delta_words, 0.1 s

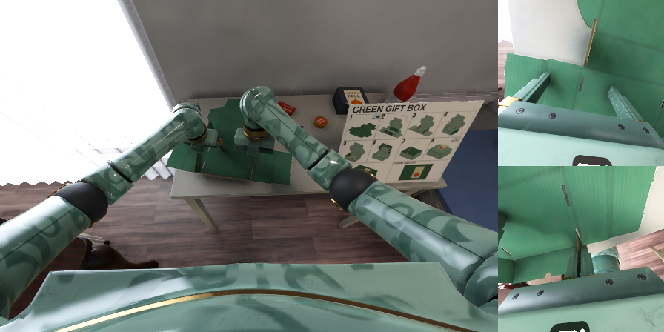R 14 525 309, -3 97 -25, 99 -1 -17, 3. L -153 567 412, 5 95 30, 99 0 -16, 109. Base. Camera 583, 0 86 50, 100 0 0

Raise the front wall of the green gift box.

R right 1 down 12 away 14 tipnear 8 cw 1 tipleft 1 open 2 L left 2 down 17 near 1 tipaway 2 cw 1 tipleft 1 open 1
